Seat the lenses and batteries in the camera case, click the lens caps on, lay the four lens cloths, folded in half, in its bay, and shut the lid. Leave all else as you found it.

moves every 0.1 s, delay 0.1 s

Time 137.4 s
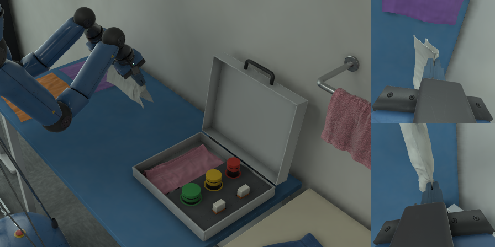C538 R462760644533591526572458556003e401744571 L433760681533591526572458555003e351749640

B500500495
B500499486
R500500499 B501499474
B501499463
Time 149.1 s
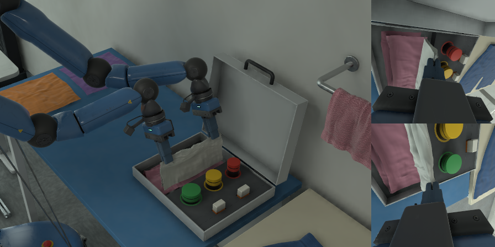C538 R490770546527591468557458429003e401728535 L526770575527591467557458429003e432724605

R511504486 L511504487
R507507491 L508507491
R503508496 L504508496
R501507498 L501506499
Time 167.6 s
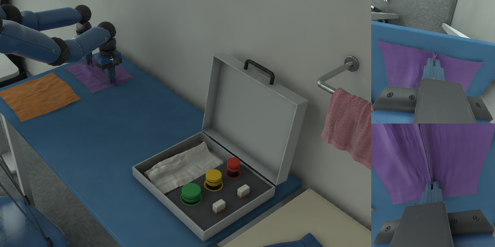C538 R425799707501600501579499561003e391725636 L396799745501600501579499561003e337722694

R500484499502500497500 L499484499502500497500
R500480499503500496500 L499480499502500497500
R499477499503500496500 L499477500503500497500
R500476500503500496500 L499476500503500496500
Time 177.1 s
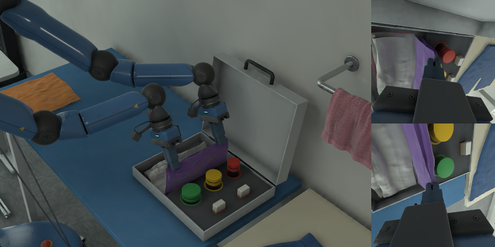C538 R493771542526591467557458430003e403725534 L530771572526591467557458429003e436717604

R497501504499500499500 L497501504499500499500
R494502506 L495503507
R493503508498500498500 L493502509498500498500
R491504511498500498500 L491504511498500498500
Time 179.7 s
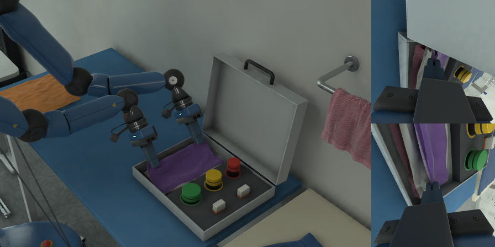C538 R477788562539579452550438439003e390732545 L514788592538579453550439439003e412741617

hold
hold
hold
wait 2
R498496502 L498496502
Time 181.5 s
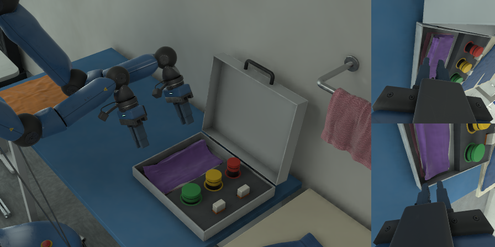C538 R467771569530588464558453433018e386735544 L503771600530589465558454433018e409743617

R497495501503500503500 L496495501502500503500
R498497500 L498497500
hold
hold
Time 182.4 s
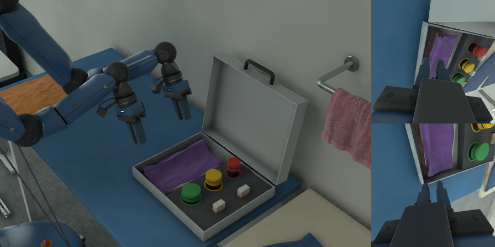C538 R465769572528591468561458433018e386735546 L501769604528591468561458433018e408742620

L499499502500500500500 B490509537
B488510545
B486512553
B484513560
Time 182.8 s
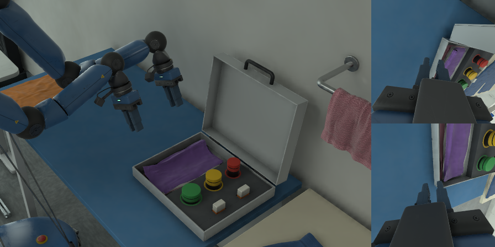C538 R460769594532591472569458441018e384735559 L491769630532591472569458441018e396742635

B483514565
B482515570
B481515574
B480516577
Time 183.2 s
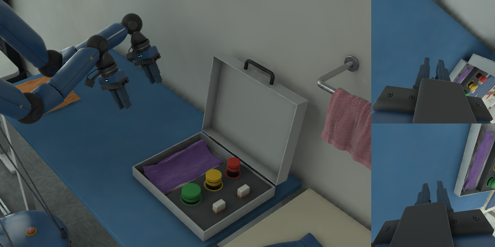C538 R445769628537591479579458456018e378735578 L468769669537591479579458456018e373742655

B479516578
B479517578
B479516578
B480516576
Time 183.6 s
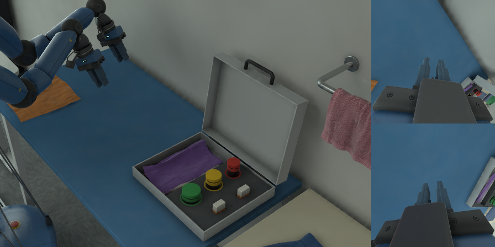C538 R419769662541591488587458477018e366735598 L431769708541591489588458477018e342742671

B482515572
B483514567
L501500499 B484513562
B485512556
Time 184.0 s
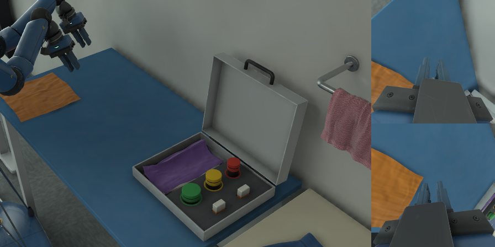C538 R389769687543590498590457497018e352735612 L391769734542591498590457497018e313742679

B488511549
B490509540
B492507532
R502500500 B494505523
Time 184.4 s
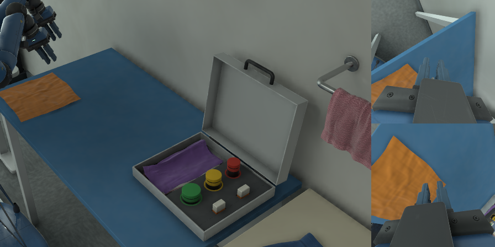C538 R366769699543590504590457509018e342735619 L362769746542590504590457510018e295742680

B497503513
hold
hold
R502502496500499501540 L500502496500499501540
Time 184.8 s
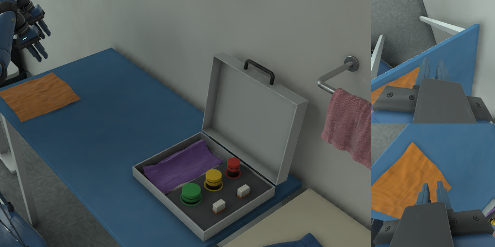C538 R361769701542590505590457512018e340735621 L355769748542590505590457513018e291742680

R502504492500497502540 L498504491500497502540
R502506488499496503540 L495506487499496504540
R503507484499495505540 L494507483499495505540
R505509481499493506528 L494509478499493505538
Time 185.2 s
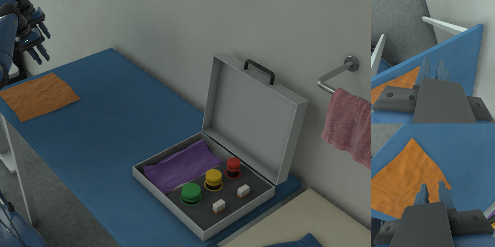C538 R362771697538592506591461517039e342739615 L354771744538592507591461517029e291745676

R505512478499492506500 L493511475499492506500
R506513477498492507500 L493512474498492507500
R505512478498492507500 L493512473497492507500
R505512478498492506500 L492513473497492506500
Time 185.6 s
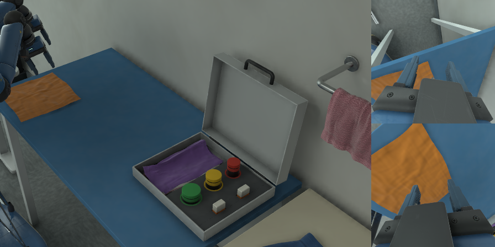C538 R365776688528596509591471529060e345745605 L351776733528596509591471529060e288749667

R505512478497492506500 L492513473498492506500
R505512478497492507500 L493512473497492507500
R505512479497492507500 L493512473497492507500
R505513479497492506500 L493512473497492506500
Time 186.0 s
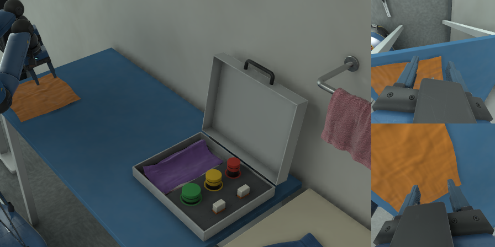C538 R367782678517598508589481541060e347749597 L347782721517598508589481541060e286751660

R505512479497492506500 L493512473496492506500
R505512479496492506500 L493512472496492506500
R505512479496492505500 L494512472496492506500
R505514480496492505500 L493514472496492506500
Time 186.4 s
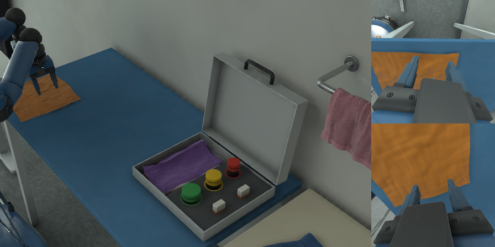C538 R369788669507600504585492553060e349751590 L344788709507600504584492553060e283753654

R504516481496492505500 L494515475496493505500
R502519487497495504500 L496519482497495503500
R501522494499498502500 L498522491
R500519499 L499520497
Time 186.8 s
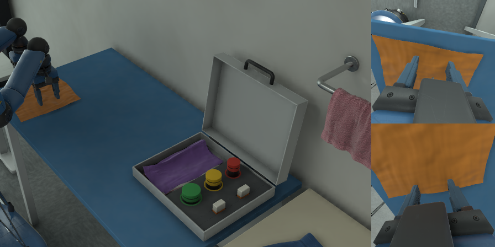C538 R370796662500600500579500561060e349752586 L342795699500600500579500561060e280754650

R500514499 L500515500500500500500
R500508499 L500508500
hold
hold
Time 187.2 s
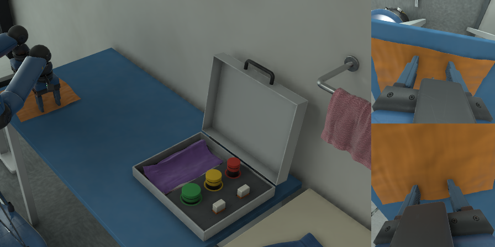C538 R370800661500600501579500561060e349752585 L341800699500600500579500561060e280754650

R500502500499500500497 L500502500500500500497
hold
hold
R500502500500500500508 L500502500500500500508
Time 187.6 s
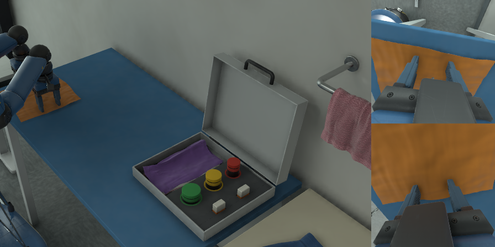C538 R370800661500600500579500561060e349752585 L341800699500600500579500561060e280754650

hold
R500502500500500500497 L500502500500500500497
hold
hold
R500502500500500500508 L500502500499500500508
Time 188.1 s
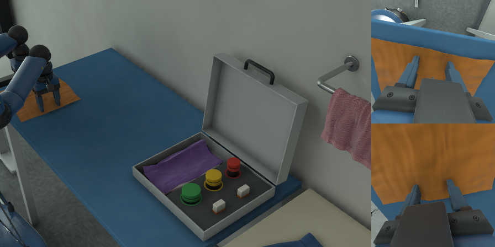C538 R370800661500600500579500561056e349752585 L341800699500600500579500561057e280754650

R501502500500500500497
L500502500500500500497
hold
hold
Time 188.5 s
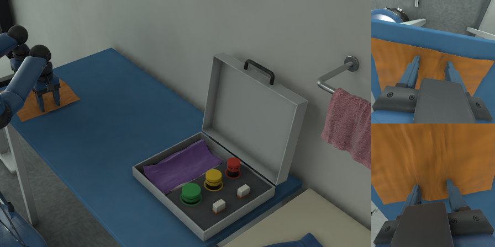C538 R370800661500600500579500561052e349752585 L341800699500600500579500561055e280754650

R500502500500500500497 L500502500500500500508
L500502500500500500497
R500502500500500500497
hold
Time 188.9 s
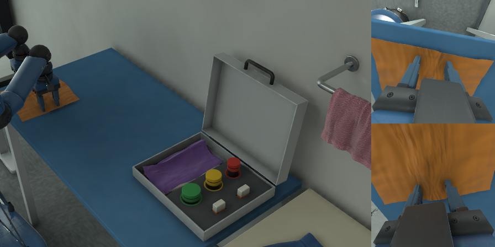C538 R370800661500600500579500561047e349753585 L341800699500600500579500561051e280754650

R500502500500500500497 L500502500500500500497
hold
R501502500500500500497 L500502500500500500497
hold
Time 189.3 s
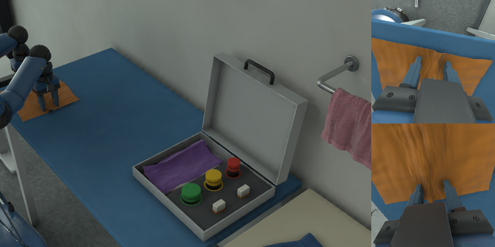C538 R370800661500600500579500561042e349753585 L341800699500600500579500561045e279754650

R500502500500500500497 L500502501499500500497
hold
R501502500500500500497 L500502501500500500497
hold
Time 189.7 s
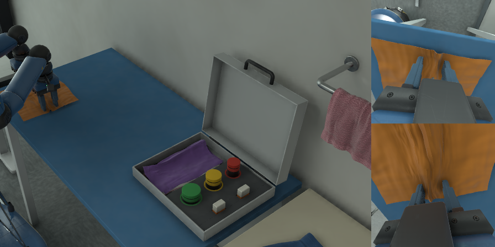C538 R370800661500600500579500561037e349753585 L341800699500600500579500561039e280754650

R500502500500500500497 L500502500500500500497
hold
R500502500499500500497 L500502500500500500497
hold
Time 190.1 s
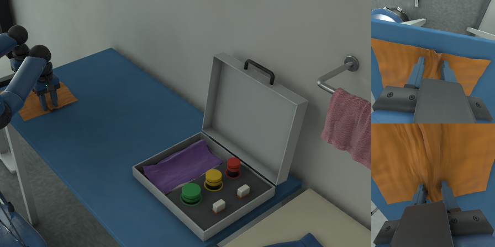C538 R370800661500600500579500561032e349752585 L341800699500600500579500561034e280754650

R500502500500500500497 L500502500500500500497
hold
R500502500500500500497 L500502501500500500497
hold
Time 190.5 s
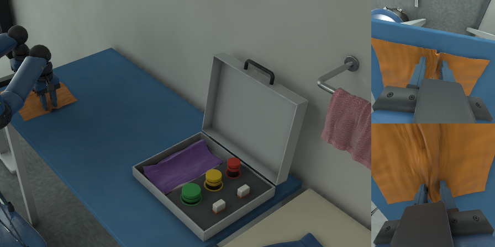C538 R370800661500600500579500561027e349753585 L341800699500600500579500561029e280754650

R500502500500500500497 L500502501500500500497
hold
R501502500500500500497 L500502500500500500497
hold
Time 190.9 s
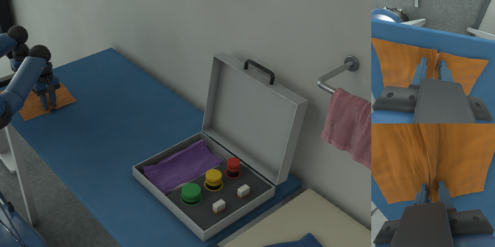C538 R370800661500600500579500562022e349753585 L341800699500600500579500561024e280754650

R500502500500501500497 L500502501500500500497
hold
R501502500500500500497 L500502501500500500497
hold
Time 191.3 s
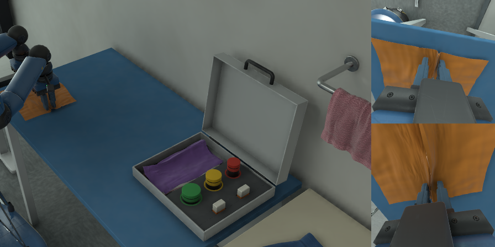C538 R370800661500600501579500561017e349753585 L341800699500600500579500561019e280754650

R500502500499500500497 L500502500500500500497
hold
R501502500500500500497 L500502501500500500497
hold
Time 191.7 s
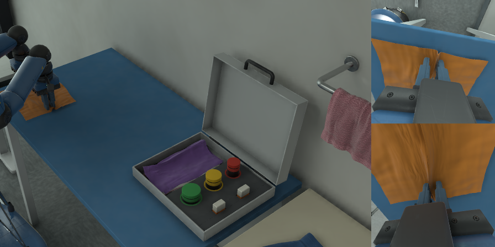C538 R370800661500600500579500561012e349752585 L341800699500600500579500561015e279754650

R500502500500500500497 L500502500500500500497
hold
L500502500499500500497
hold
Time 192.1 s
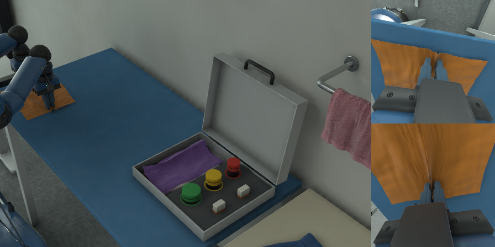C538 R370800661500600500579500561009e349753585 L341800699500600500579500561010e280754650

L500502500500501500497
hold
L499502500500500500497
hold
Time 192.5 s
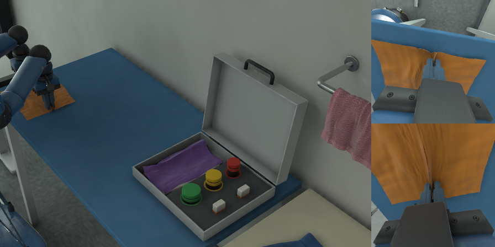C538 R370800661500600500579500561009e349753585 L341800699500600500579499561002e279754650

hold
hold
R500502500500500500497
R500502500500500500504 L500502500500500501504
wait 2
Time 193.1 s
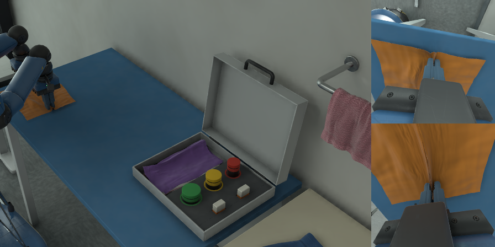C538 R370800661500600500579500561009e349753585 L341800699500600500579500561002e280754650

hold
R500503499499500500504
hold
R499503498499500501504
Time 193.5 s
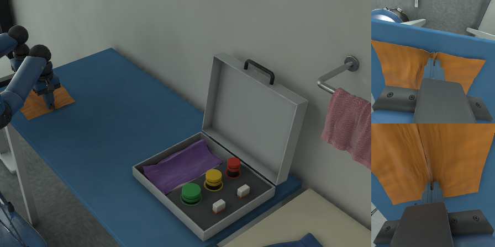C538 R371800662501600501579499561003e349752585 L341800699500600500579500561002e280754650

R499503498499500501504
hold
R499502498
R499499498500500500500 L499498500500500499500
R499495498500500499500 L499494500
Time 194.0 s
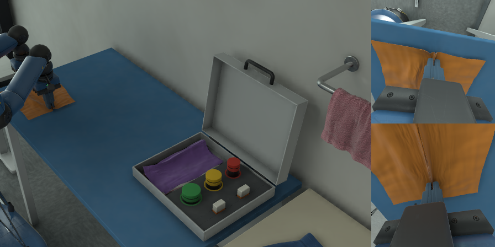C538 R371800662500600501579500561003e349753585 L341800699500600500579500561002e279754650

R500490499501500498500 L500489500501500498500
R500485500502500497500 L500485500502500497500
R500481500502500497500 L500481500503500497500
R500478500503500497500 L500479500503500497500
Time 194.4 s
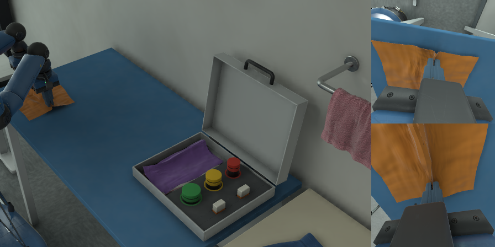C538 R370795661503600503579496561003e348753584 L341795699504600502579496561002e278754649

R500477500503500496500 L500478500503500497500
R500478500503500496500 L500477500503500497500
R501478500503500496500 L500477500503500496500
R501478501503500496500 L501478501503500496500
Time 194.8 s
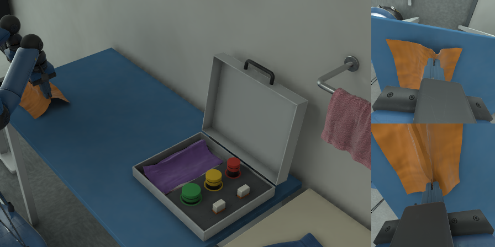C538 R370785662509599508578488561003e347753584 L342785699509599507579489561002e278754648

R502479502503500496500 L503479502503500496500
R505480504503500496500 L505480504504500496500
R508481505503500495500 L507482506504500496500
R510483507504500495500 L509484507504500495500
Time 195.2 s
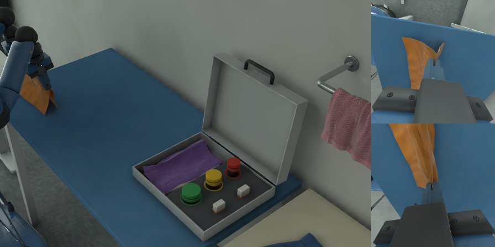C538 R372776663515598512578481560003e348752586 L343775700515598512578480560002e279754649

R511485508504500495500 L511485508504500495500
R511486508504500495500 L511485508504500495500
R512485508504500495500 L511485508504500495500
R512485508504500495500 L512486509504500495500
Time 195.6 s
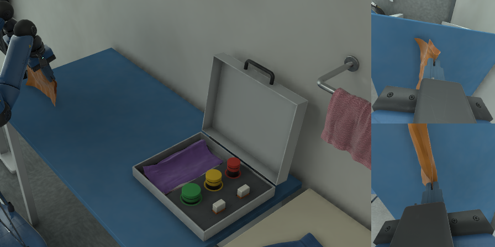C538 R377769666522596518576471559003e348752588 L348769704523596518576471559002e281754651

R511486508504500495500 L512486509504500495500
R511487508504500495500 L511486508504500495500
R510487507503500495500 L510487507504500496500
R508489506503500496500 L508489506503500497500
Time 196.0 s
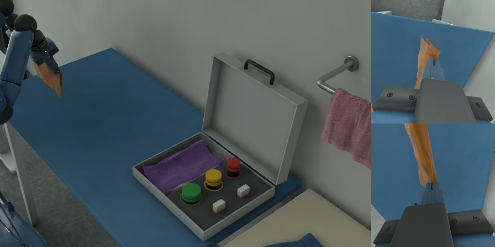C538 R382763670529593523573462557003e349751591 L353762707530593523573462557002e284753653

R506492505502500497500 L506492505502500497500
R505494503501500498500 L504495503502500498500
R502497501501500499500 L502497502501500499500
hold
